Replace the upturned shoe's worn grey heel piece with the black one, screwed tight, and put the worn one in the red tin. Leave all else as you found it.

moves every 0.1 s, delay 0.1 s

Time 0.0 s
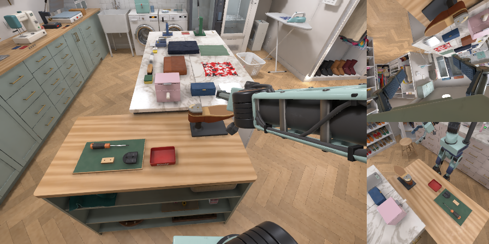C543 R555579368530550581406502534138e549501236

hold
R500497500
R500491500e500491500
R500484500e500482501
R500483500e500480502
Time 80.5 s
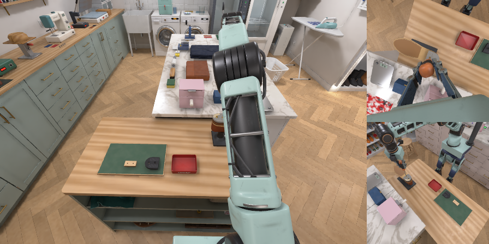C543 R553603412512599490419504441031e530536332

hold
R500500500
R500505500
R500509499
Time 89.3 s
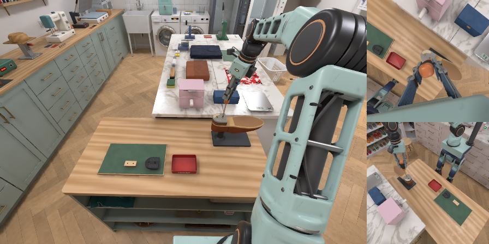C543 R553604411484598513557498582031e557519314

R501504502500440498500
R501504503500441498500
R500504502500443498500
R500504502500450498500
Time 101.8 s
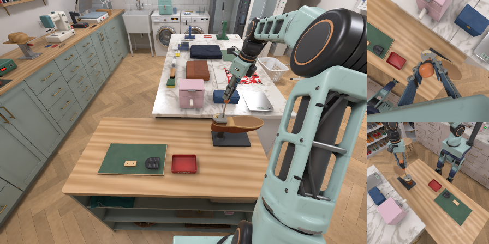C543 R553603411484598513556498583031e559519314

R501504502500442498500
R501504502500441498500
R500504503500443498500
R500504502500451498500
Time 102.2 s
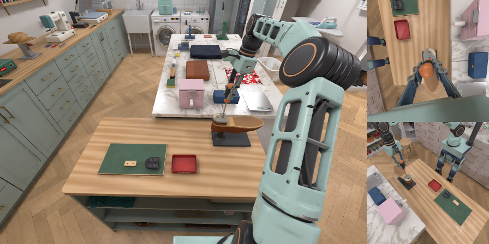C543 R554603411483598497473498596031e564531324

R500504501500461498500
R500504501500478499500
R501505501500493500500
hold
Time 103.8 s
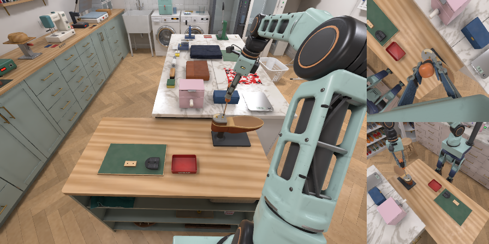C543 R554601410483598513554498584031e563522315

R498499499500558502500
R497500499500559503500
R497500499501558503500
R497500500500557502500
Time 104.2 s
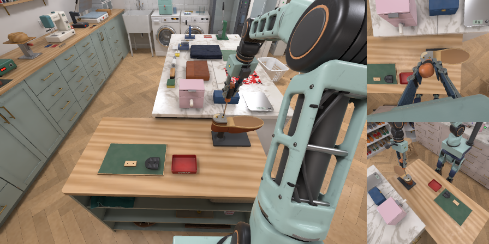C543 R553602409496597523599501512031e552514308

R497500501500558502500
R498501502500558503500
R499500502501558503500
R499500503501559503500
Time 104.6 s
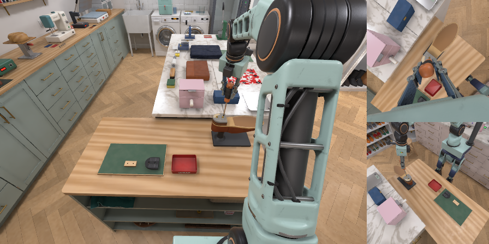C543 R552602410512597519572504431031e541513310

R499501503501558502500
R500501503501559502500
R500500503501559503500
R500500502501558503500
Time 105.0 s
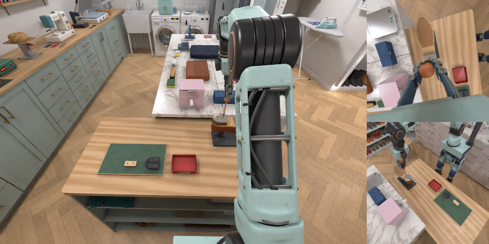C543 R552602411520598504492506401031e532521319

R502501502500557503500
R502501502500545502500
R501501501500533501500
R500499500501518500500
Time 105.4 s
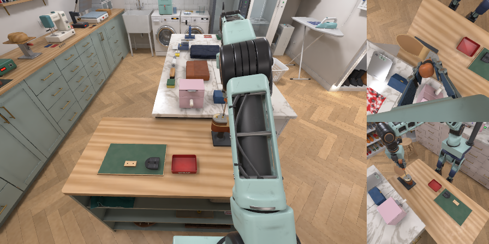C543 R553602412515598491426505433031e532533330

R500500500501506500500
hold
R501500500
hold
hold
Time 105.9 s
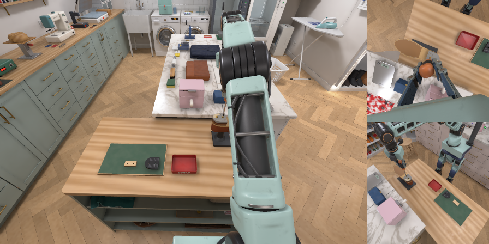C543 R553602412513599490419505441031e532535332

R500505499
R500509499
R500507500
R500504500500498500500
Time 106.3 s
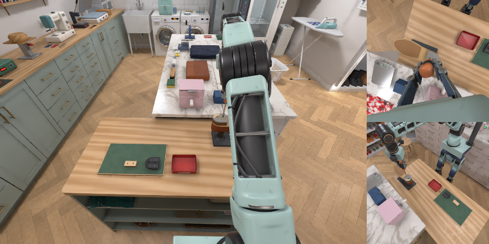C543 R553604412513599490419505441031e532534332

R500504501499490500500
R500504501499479499500
R499505500500464498500e499482485
R499505499500450497500
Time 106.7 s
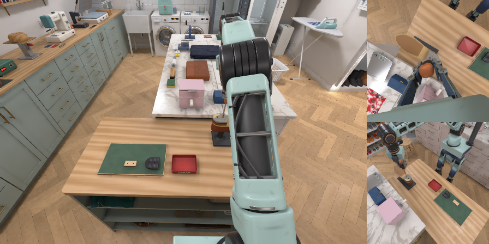C543 R553604412516598493434505425031e532533330

R500505499499443497500
R500505500498442498500
R501505499498442498500
R500505499499441497500
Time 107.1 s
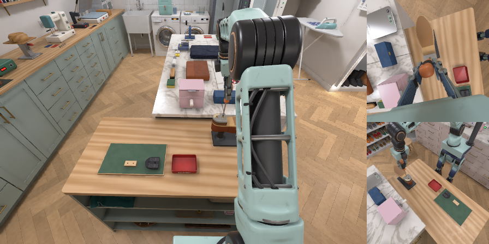C543 R552603411519598509512506401031e533521320

R500505499499441497500
R501505500498441497500
R501505500498442497500
R501505499499442497500
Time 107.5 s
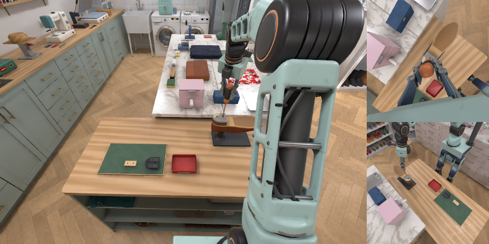C543 R552603411509597522585504447031e541514311

R501505500499443497500
R502505501499443497500
R502504501499441497500e532512508
R502504501499440497500
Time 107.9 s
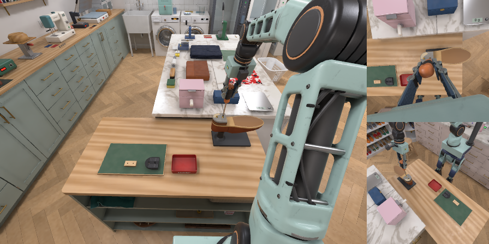C543 R553603410493597522595500530031e551514309

R502504502499441497500
R501504502499441497500
R501504502500441498500
R501504502500441498500
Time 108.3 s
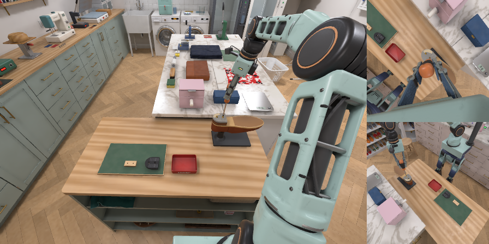C543 R553603411483598509537498593031e563522316

R501504502500442498500
R500504502500443498500
R499504502500450498500
R499504502500462498500
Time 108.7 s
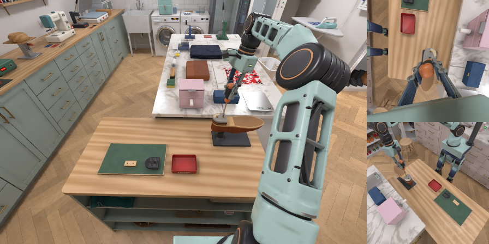C543 R554603411484599494454498589031e565535327

R500504501500478499500
hold
hold
hold
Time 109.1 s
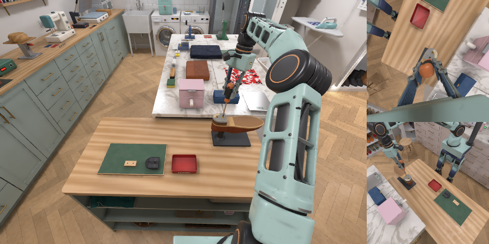C543 R554603412488599490432499573031e562540331

R500499501
R500493499
R503485491500500499500
R507482481500501498500
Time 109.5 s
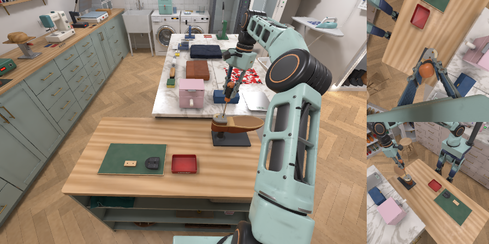C543 R554601411488599490432499573031e562539330

R510491473500502496500
R511505469500503493500
R512514467500505489500
R514517465500507486500
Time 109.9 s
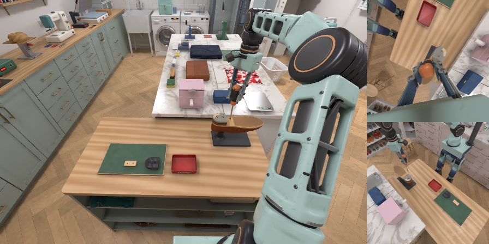C543 R558600399496600491435504576031e565527320

R515520463500508483500
R515524462501509480500
R514529460502510477500
R515532459503511476500
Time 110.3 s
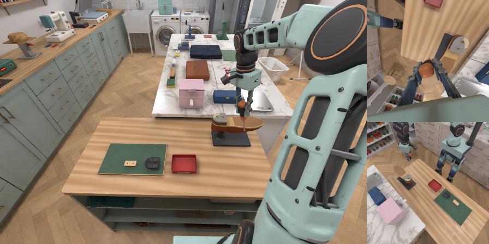C543 R565610383523597492449519584031e559515307

R516537458505512475500e480492494
R517542457507512473500e481499506
R516546458508511472500
R514549461509511472500
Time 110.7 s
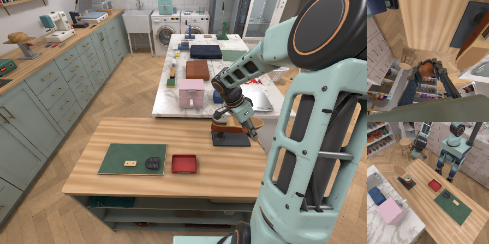C543 R573627365557582494473525593031e550511304

R512549467510510473500
R511550470511508474500
R508545477510506477500
R507544481510505479500
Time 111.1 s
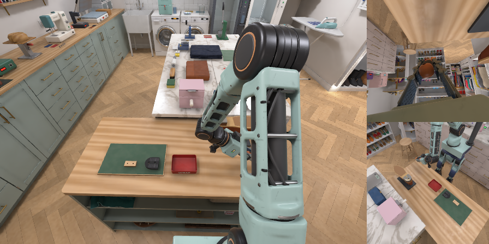C543 R579648350584554496494516599031e538524323

R505542487509504482500e475567541
R504544488508503484500
R503547491506501489500
R502550493504500493500
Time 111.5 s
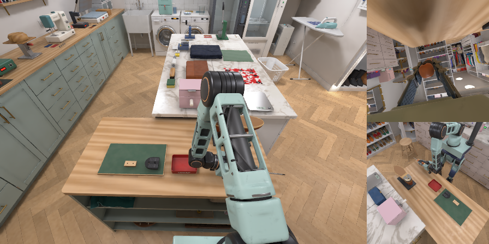C543 R581667345595531496503503600031e526554342

R501541497503500497500
R500528499
R500516500500500501500
R500507500
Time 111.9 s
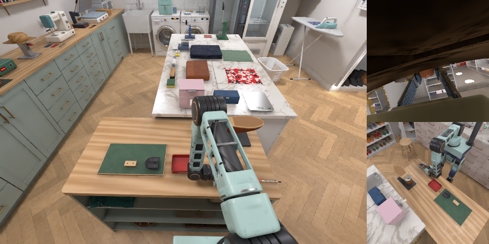C543 R582683343596526497503500600031e521576347

hold
R500501500500500500525
hold
hold
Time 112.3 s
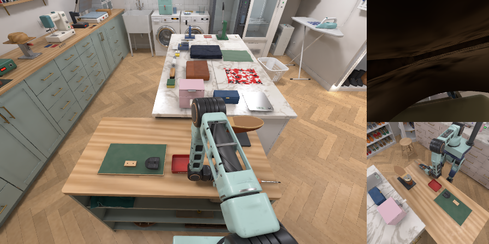C543 R582684343597526497503500600036e520578347

hold
hold
hold
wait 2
R499495499e504494500
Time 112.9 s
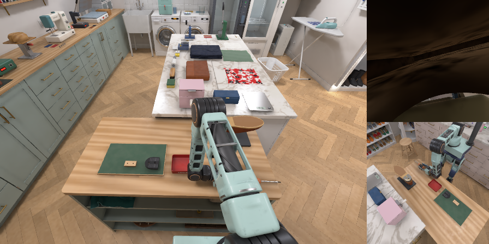C543 R582684343596526497503500600056e520578347

R499487500501500501500
R499470503507502502500
R498456505514505503497
R496454510528510507500
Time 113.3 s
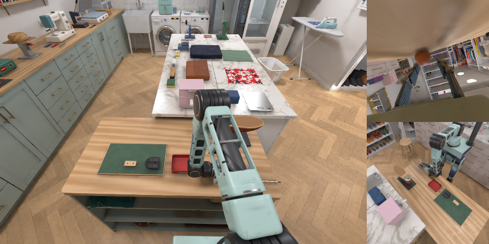C543 R581675344596529498505493600056e522570346

R494458515542516511493e516433476
R491465518548521513500e518440473
R491472518547524513496
R490475521546527512500
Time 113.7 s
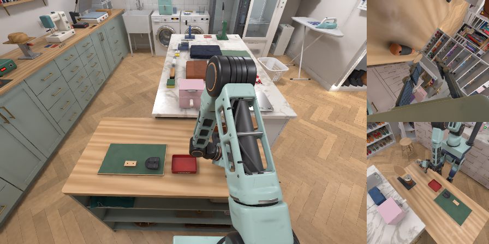C543 R577658351588547497534441573047e528542336

R489476522545529513496
R488477524543532513500
R489479524541534513496
R488481526539536513500
